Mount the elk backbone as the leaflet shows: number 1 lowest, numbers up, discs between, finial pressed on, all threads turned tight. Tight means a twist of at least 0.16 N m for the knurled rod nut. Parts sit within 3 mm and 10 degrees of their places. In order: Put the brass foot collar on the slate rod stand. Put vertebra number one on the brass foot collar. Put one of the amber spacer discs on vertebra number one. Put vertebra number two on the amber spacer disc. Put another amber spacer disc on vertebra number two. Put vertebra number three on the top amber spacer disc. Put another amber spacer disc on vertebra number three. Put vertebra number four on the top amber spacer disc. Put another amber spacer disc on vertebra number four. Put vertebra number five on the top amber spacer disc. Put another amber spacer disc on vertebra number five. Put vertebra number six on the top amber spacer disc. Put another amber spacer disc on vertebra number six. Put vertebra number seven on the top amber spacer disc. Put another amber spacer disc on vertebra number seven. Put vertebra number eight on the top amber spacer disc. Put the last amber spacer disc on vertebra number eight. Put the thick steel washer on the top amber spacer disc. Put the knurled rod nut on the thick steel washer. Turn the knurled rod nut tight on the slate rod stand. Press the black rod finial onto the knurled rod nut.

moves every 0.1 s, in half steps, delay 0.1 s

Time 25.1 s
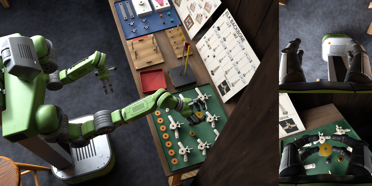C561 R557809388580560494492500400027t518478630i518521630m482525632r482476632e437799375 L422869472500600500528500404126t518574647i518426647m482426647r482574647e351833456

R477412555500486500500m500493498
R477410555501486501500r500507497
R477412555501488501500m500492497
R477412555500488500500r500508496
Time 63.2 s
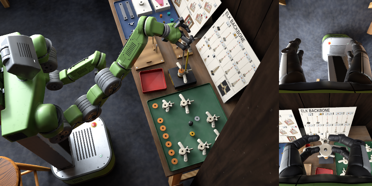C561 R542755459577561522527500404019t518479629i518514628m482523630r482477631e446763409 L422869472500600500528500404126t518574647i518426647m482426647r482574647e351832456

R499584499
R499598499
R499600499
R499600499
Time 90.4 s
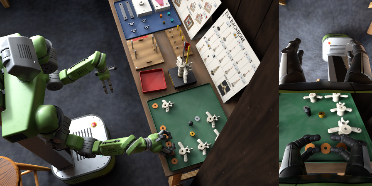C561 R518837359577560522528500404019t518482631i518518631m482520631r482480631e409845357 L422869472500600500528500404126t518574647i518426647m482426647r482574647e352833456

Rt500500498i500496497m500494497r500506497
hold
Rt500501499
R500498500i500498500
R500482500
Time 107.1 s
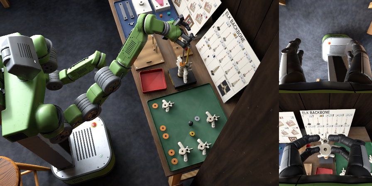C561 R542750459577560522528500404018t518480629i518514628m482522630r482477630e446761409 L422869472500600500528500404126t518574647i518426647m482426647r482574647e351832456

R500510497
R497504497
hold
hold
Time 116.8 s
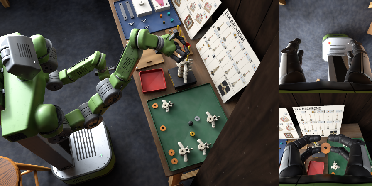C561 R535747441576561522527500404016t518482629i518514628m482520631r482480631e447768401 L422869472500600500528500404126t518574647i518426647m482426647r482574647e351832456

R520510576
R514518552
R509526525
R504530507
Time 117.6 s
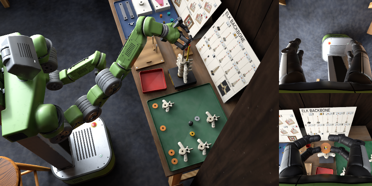C561 R541753460577560522528500404016t518482629i518514628m482520631r482480631e446765409 L422869472500600500528500404126t518574647i518426647m482426647r482574647e351832456

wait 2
R499500496
hold
R499498496
hold
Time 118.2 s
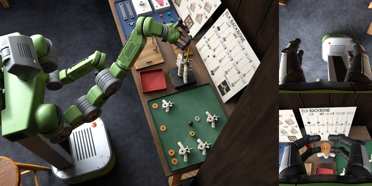C561 R541753459577560522528500404016t518482629i518514628m482520631r482480631e446765409 L422869472500600500528500404126t518574647i518426647m482426647r482574647e351832456

hold
hold
R495504497
R495508497
R496508498
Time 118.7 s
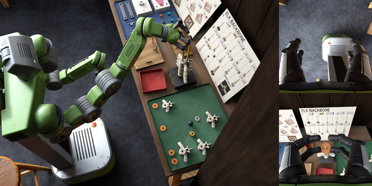C561 R540754459577560522528500404016t518482629i518514628m482520631r482480631e446766409 L422869472500600500528500404126t518574647i518426647m482426647r482574647e351832456

R496508498
hold
hold
hold
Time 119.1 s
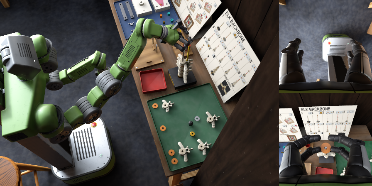C561 R540755459577560522528500404016t518482629i518514628m482520631r482480631e446768409 L422869472500600500528500404126t518574647i518426647m482426647r482574647e351832456

hold
R499518496
R499542496
R499568499
R499584499e501580501 Le503498500
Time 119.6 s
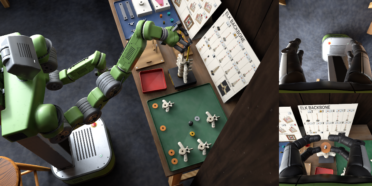C561 R540761459577560522528500404016t518482629i518514628m482520631r482480631e446776409 L422869472500600500528500404126t518574647i518426647m482426647r482574647e351832456

R499596499e499588499 Le501496501
R499596499
R499588499e496540496 Le503506500
R500578497
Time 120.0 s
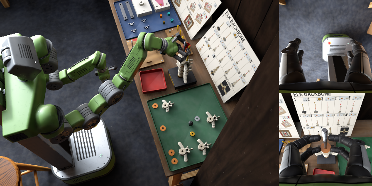C561 R540779459577560522528500404016t518482629i518514628m482520631r482480631e445791408 L422869472500600500528500404126t518574647i518426647m482426647r482574647e351832455

R497558497
R497538497
R499518499t500498501i500503501m500497498r500503498
R499508499t500494501i500509502m500503499r500497499
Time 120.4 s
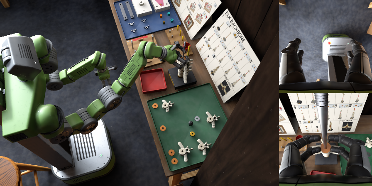C561 R540793459577560522528500404016t518482629i518514628m482520631r482480631e442800406 L422869472500600500528500404126t518574647i518426647m482426647r482574647e351833456

Rt500491502i500513502m500507500r500493500
Rm500507500r500492500
Ri500507501
Rr500497500
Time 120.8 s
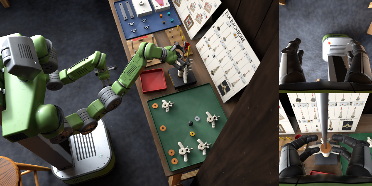C561 R540794459577560522528500404034t518474631i518524630m482525630r482475630e442800406 L422869472500600500528500404126t518574647i518426647m482426647r482574647e351833456

hold
hold
R478494493
R457490482t500499500i500502500m500501500r500499500
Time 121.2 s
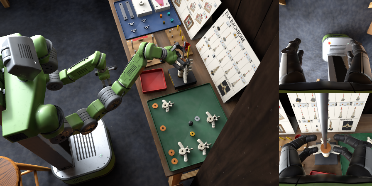C561 R540794459577560522528500404038t518473631i518527631m482527630r482472630e442800406 L422869472500600500528500404126t518574647i518426647m482426647r482574647e351833456

R451494460
R457502440
R476516419m500501500
R497528404
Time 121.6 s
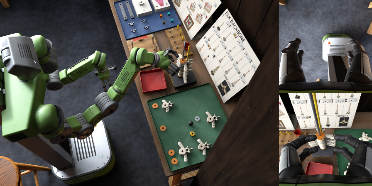C561 R530793449577559523528500404041t518472631i518529631m482528631r482471631e437807402 L422869472500600500528500404126t518574647i518426647m482426647r482574647e351833456

R507532397
R506532396
R504532397
R504532397499500501500
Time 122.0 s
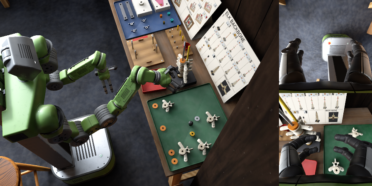C561 R531801425577560523528500404041t518472631i518529631m482529631r482471631e434818386 L422869472500600500528500404126t518574647i518426647m482426647r482574647e351833456

R506532398
R506534398e493532447
R504534400e493532450 Le501500501
R504532400e491528451
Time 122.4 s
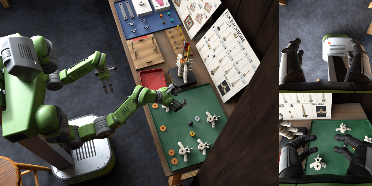C561 R533809402577560523528500404041t518472631i518529631m482529631r482471631e432825374 L422869472500600500528500404126t518574647i518426647m482426647r482574647e351833456

R504530400500500500500
R504532400
R504532400
R504532400
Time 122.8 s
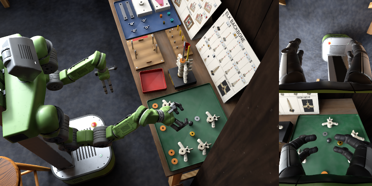C561 R534815383577560523529500404041t518472631i518529631m482529631r482471631e429829366 L422869472500600500528500404126t518574647i518426647m482426647r482574647e351833456

R505532401
R505532401500498500500
R504530405
R503526414
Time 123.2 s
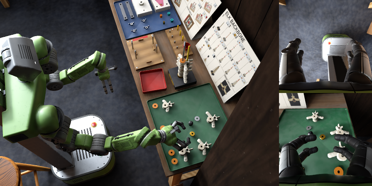C561 R535823361576560524530500405041t518472631i518529631m482529631r482471631e427832357 L422869472500600500528500404126t518574647i518426647m482426647r482574647e351833456

R501520435
R500512457
R500504479
hold
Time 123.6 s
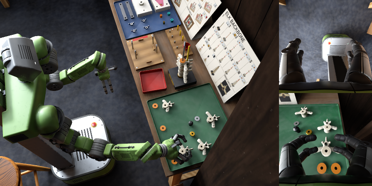C561 R536827348576560524530500405041t518472631i518529631m482529631r482471631e427833351 L422869472500600500528500404126t518574647i518426647m482426647r482574647e351833456

hold
hold
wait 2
R497496503
R497496505
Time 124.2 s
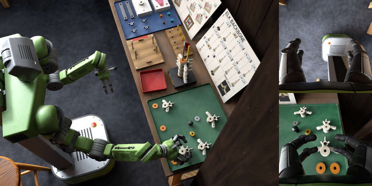C561 R536827348576560524529500404041t518472631i518529631m482529631r482471631e427833350 L422869472500600500528500404126t518574647i518426647m482426647r482574647e351833456

R497498503
hold
hold
R500512500500502500500
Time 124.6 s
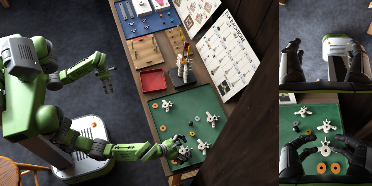C561 R536827349576560524529500404041t518472631i518529631m482529631r482471631e427833351 L422869472500600500528500404126t518574647i518426647m482426647r482574647e351833456

R500526500500504500500
R499530501
R499526501t500503500i500497500m500497500r500503500
R499516501t500505500i500491500m500492500r500505500
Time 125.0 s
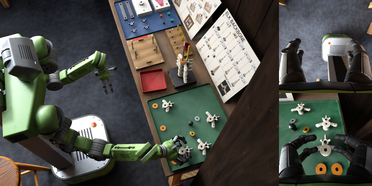C561 R536832349577560522528500404041t518472631i518529631m482529631r482471631e425835351 L422869472500600500528500404126t518574647i518426647m482426647r482574647e351833456

Ri500495500m500495500
R499500501t500503500i500495500m500495500r500505500
Rt500502500i500495500m500495500r500505500
Ri500496500r500505500
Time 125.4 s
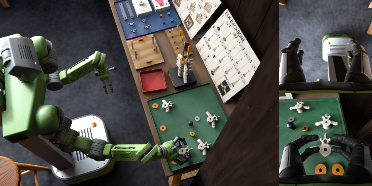C561 R536834349577560522528500404030t518477631i518523631m482523631r482476631e425837352 L422869472500600500528500404126t518574647i518426647m482426647r482574647e351833456

Rt500503500m500501500r500499500
Rt500504500
Rt500500499i500497499m500496498r500504498
Rt500501498i500494497m500492497r500508497
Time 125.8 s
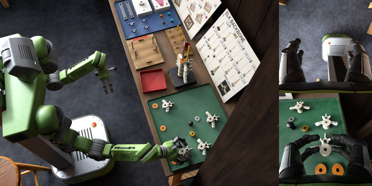C561 R536834349577560522528500404023t518480631i518519631m482524631r482476631e425836352 L422869472500600500528500404126t518574647i518426647m482426647r482574647e351833456

R497496500i500494497m500491497
R497478500
R499456501
R499432511e527474497 Le500498500
